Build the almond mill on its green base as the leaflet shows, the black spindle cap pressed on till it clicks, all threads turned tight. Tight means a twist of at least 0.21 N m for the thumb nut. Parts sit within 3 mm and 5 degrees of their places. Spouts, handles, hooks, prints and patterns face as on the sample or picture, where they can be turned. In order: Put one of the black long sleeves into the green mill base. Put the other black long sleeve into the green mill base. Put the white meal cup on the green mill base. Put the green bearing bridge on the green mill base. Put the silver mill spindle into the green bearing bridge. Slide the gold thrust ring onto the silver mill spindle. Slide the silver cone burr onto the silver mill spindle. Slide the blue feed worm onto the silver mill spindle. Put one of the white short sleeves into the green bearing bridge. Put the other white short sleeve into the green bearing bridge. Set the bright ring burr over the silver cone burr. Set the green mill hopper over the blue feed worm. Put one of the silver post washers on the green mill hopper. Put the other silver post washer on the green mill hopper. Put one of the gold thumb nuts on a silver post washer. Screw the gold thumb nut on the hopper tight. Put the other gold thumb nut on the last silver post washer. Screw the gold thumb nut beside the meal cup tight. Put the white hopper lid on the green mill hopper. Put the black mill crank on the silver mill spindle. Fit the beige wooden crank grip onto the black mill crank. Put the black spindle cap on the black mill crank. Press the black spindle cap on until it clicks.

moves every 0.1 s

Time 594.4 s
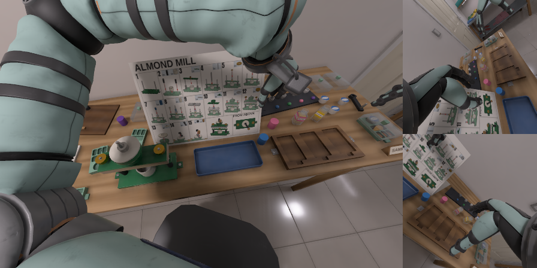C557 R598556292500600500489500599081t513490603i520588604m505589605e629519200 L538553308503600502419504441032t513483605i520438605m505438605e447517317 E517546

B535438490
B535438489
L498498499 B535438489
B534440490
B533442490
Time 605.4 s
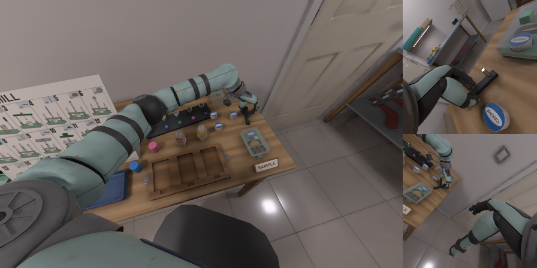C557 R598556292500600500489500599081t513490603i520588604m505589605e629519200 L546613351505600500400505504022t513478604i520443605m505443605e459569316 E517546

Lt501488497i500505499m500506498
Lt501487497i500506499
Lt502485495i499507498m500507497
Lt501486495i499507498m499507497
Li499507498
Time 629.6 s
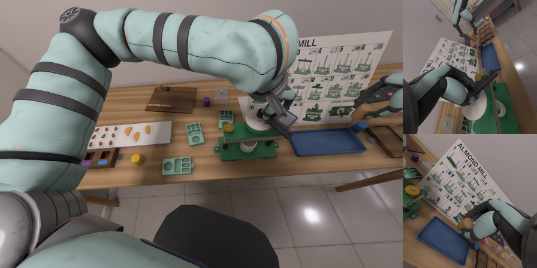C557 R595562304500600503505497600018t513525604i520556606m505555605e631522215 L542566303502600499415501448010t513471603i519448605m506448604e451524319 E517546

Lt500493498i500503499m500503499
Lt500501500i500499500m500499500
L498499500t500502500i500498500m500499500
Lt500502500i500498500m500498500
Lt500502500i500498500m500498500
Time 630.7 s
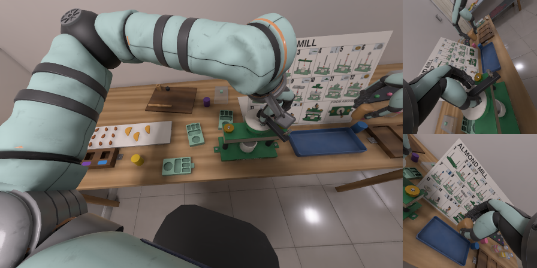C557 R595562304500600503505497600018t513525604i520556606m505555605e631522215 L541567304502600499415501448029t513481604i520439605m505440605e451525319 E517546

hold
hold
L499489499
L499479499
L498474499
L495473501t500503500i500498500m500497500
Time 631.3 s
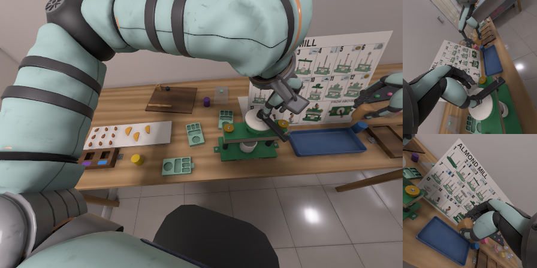C557 R595562304500600503505497600018t513525604i520556606m505555605e631522215 L541558304502600499415501448030t513482605i520439605m505440605e450520318 E517546

L484481514501497499500i500497500
L472490528501493499500
L464496535500491500500
L462499537500491500500
Rt500508498i499494498 L463499537501491500500
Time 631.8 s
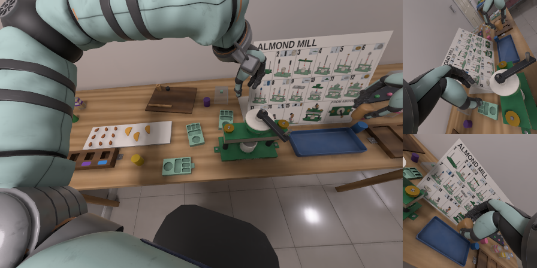C557 R595562304500600503505497600018t513525604i520556606m505555605e631522214 L525555321503600500423502436035t513484605i520436605m505437605e434520317 E517546

L463498537501491501500
L463498536500491501500
Rt500509498m500496499 L463499537501491500500
Rt501510497 L463499537501491500500
L463499537501491501500
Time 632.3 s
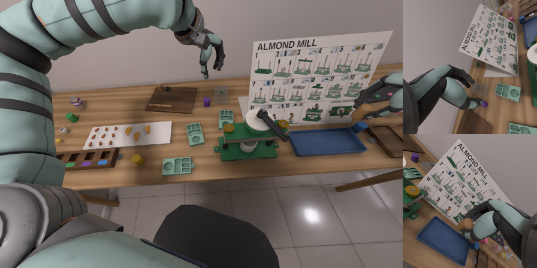C557 R595562304500600503505497600018t512525604i520555605m505555605e631522214 L505555342503600501435503424035t513484605i520436605m505437605e417523312 E517546

L464499537501491501500
L464498537501490500500
L463498536501490500500
L463498536501491500500
Rt502511497i499493498m500495498 L464499537501491500500
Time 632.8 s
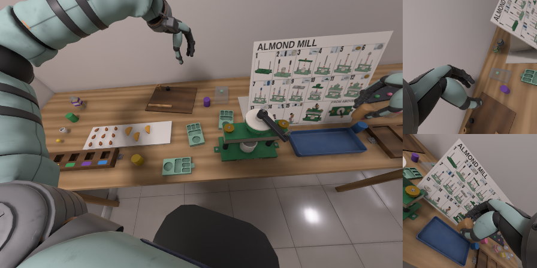C557 R595562304500600503505497600018t512525604i520555605m505555606e631522214 L485555363503600502449503414035t513484605i520436605m505437605e407526308 E517546

L464499537501491500500
L464499537501491501500
L464498537501491501500
L464498536501491500500
L464500536501491500500
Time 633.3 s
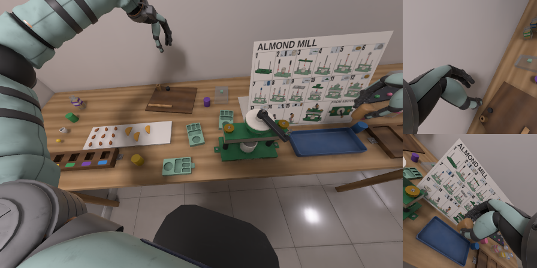C557 R595562304500600503505497600018t512525604i520555605m505555605e631522214 L464555385502600503465503406035t513484605i520436605m505437605e406528308 E517546

L466508535501491500500
L470518531502492501500
L479532522502494501500
L488543512501496500500
L495549505
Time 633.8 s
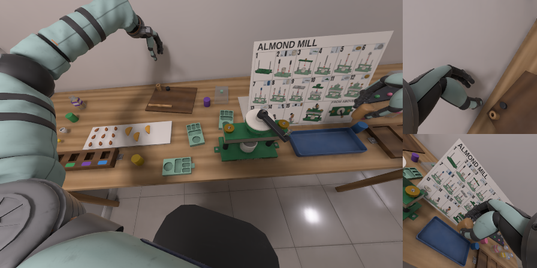C557 R595562304500600503505497600018t512525604i520555605m505555605e631522214 L452572398502600504476504403035t513484605i520436605m505437605e408535310 E517546

L500550500
L501548499
L501544499
L501534498
L500522498
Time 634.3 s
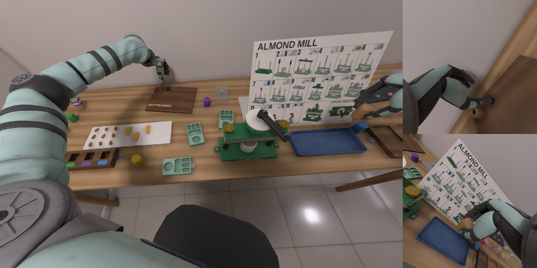C557 R595562304500600503505497600018t512525604i520555605m505555605e631522214 L452596398501600504476504403035t513484605i520436605m505437605e407546310 E517546

L500510499
hold
hold
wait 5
L500499498
L501498498
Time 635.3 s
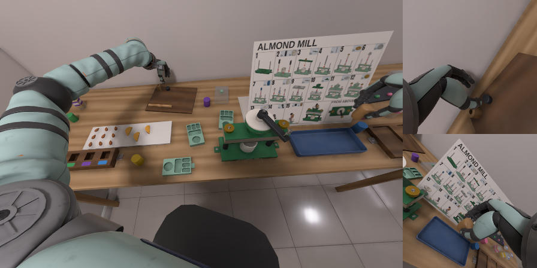C557 R595562304500600503505497600018t512525604i520555605m505555605e631522214 L452598398501600504476504403035t513484605i520436605m505437605e407548310 E517546

L501498498
hold
hold
hold
L498508498
L497518498
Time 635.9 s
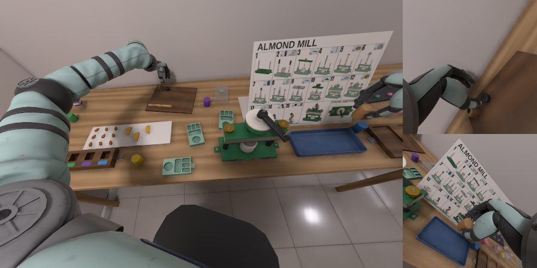C557 R595562304500600503505497600018t512525604i520555605m505555605e631522214 L452601398501600504476504403035t513484605i520436605m505437605e407548310 E517546

L498522498e504508502
L498523498500500501500t500496500i500503500m500502500
L499518498t500495500i500505500m500505500
L500512498
L500505499t500496499i500501500m500501500
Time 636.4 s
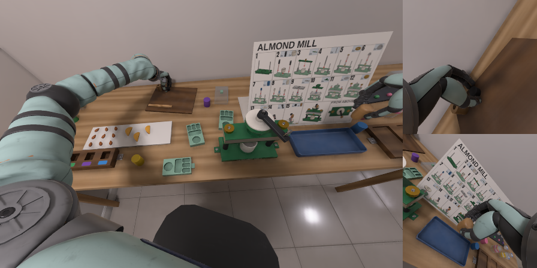C557 R595562304500600503505497600018t512525604i520555605m505555605e631522214 L452611397501600504476504403027t513480605i520441605m505441605e408553310 E517546

Lt501487497i499505499m500504499
Lt500499500i500501500m500501500
Lt500500501i500502500m500502500
Lt500505501i500503500m500504500
Li500504500m500504500
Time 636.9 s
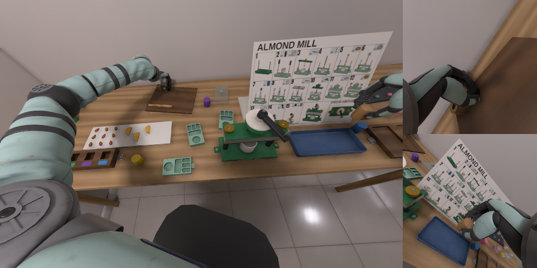C557 R595562304500600503505497600018t512525604i520555605m505555605e631522214 L452611397501600504476504403021t513478605i520444605m505444605e408553310 E517546

Lt500495499i500502500m500501500
Lt501481495i499506498m500506498
Lt500498500i500501500m500501500
Lt501490497i499507498m500507498
Lt502482492i498512496m499512495
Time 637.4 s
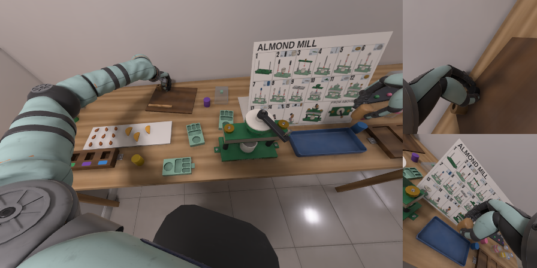C557 R595562304500600503505497600018t512525604i520555605m505555605e631522214 L452611397501600504476504403015t513474604i520446605m505446605e408553310 E517546

Rt503512497 Lt502479491i498512496
Lt502481493m500510496
Lt501483494i499510497m500509497
Lt501484495
Rt501511497 Lt501486495i499508498m500507497
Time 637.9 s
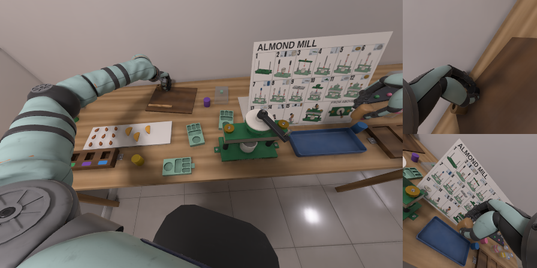C557 R595562304500600503505497600018t514525604i520556605m505555605e631522214 L452611397501600504476504403013t513474604i520447605m505448605e408553310 E517546

L500497498t501489497i499506499m500505498
L500491499t501491498i499505499
Rt501510497i499494498 L500483499t500493498i499504499m500504499
L500474498t500494499i499503499m500503499
L501466498t500495499m500502499
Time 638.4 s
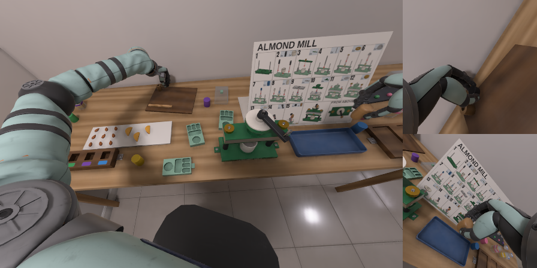C557 R595562304500600503505497600018t514525604i520556605m505555605e631522214 L452603397501600504476504403015t513475604i520447605m505447605e407550310 E517546

L505459494500501500500t500496499i500502499
Rt500512496i499493498m500495498 L511456488500502500500t500496499m500501499
Rt500513496i499492498 L520465478499504500500
L528475469499506500500t501494498i499503499m500502499
Rt501514496m500494498 L532481466500507500500t501492498i499504499m500504499
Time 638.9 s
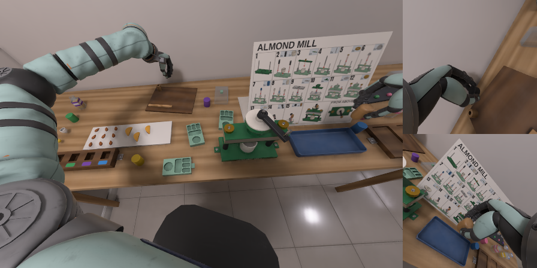C557 R595562304500600503505497600017t513525604i520556605m505555605e631522214 L462585387501600504469504405015t513475604i520447605m505447605e404541308 E517546

L534484465500507499500t501490498i499505499m500505499
L534485464499507499500t501488496i499507498m500506498
L534485464499507500500e504491502
Rt502513496 L534484464500507500500t501491497i499505499m500505498e507491504
L535485464499507500500t501493498m500504498e509492505
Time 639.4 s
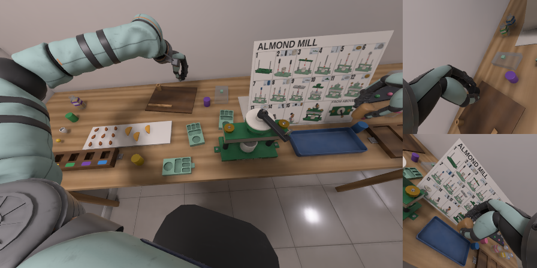C557 R595562304500600503505497600017t513525604i520556605m505555605e631522214 L481577367501600504457504410014t513474604i520447605m505447605e404536308 E517546

Rt501512497m500495498 L535485464499507499500
L534485464500507499500
Rt501511497i499493499 L533485465500507500500t500493498m500503499
L534484465499507500500
Rt501511497i499494499 L533484465499506500500
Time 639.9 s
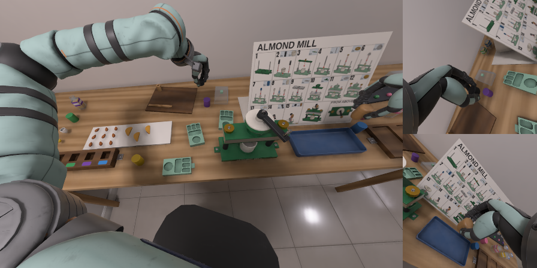C557 R595562304500600503505497600018t513525604i520555606m505555605e631522215 L500569348502600504445504416015t513475604i520447605m505447605e412532312 E517546

Rt501509498i499495499m500496499 L533485465500507500500
Rt501508498i499496499m500497499 L534485464500507499500
Rt501506498m500498499 L533484464499507499500
Rt501505499i499497499 L533484465499507500500
Rm500498499 L533485465500507500500
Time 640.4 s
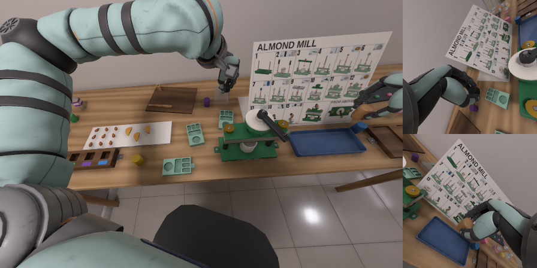C557 R595562304500600503505497600019t513524604i520556606m505555605e631522215 L519561329502600503435504424015t513475604i520447605m505447605e426525317 E517546

Rt501507498i499496498 L533485465500507499500
Rt501509498i499495499m500497499 L532485465500506499500
Rt501510498m500496499 L530485467500506500500
Rt501513496i499493498m500495498 L527487470500506500500
L520494478500505499500
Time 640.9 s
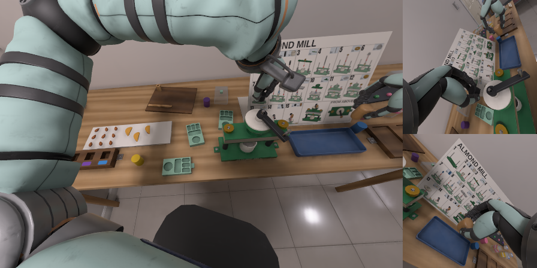C557 R595562304500600503505497600018t513525604i520556605m505555605e631522215 L536555311502600503427504432015t513475604i520447605m505447605e445517317 E517546

Rt501510497i499494498 L511500487
Rt501509498m500496499 L503501494
hold
Rt501511497i499493499
L499498499
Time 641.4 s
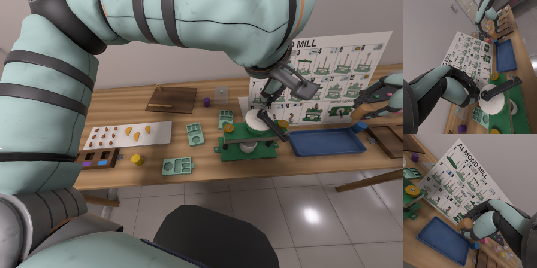C557 R595562304500600503505497600018t513525604i520556605m505555605e631522215 L538555309503600503426504433015t513475604i520447605m505447605e449517317 E517546

Rt501510497i499494498
Rt501508498i500495499m500497499
Rt500506498i500496499
hold
Rm500498499
